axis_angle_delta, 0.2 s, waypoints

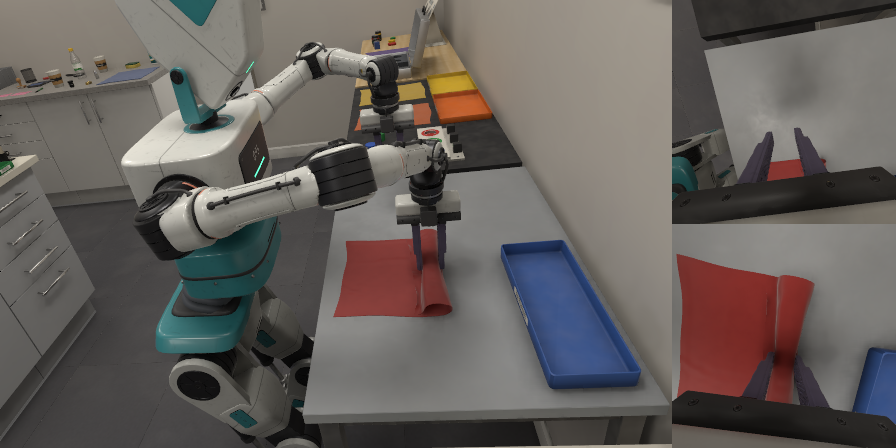R 484 -25 29, 0 0 -100, 100 -3 0, 36. L 418 248 133, 0 0 -100, 100 -3 0, 38. Base. Camera 423 -885 672, -13 85 -51, 99 6 -15

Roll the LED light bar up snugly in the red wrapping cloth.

right position: 0.5 0.0 0.6; rotation: 0.03 -1.00 0.00 5.3; gripper: 2.2
left position: 0.0 0.0 0.0; rotation: -0.35 0.91 0.22 0.3
base: -0.1 0.0 0.0
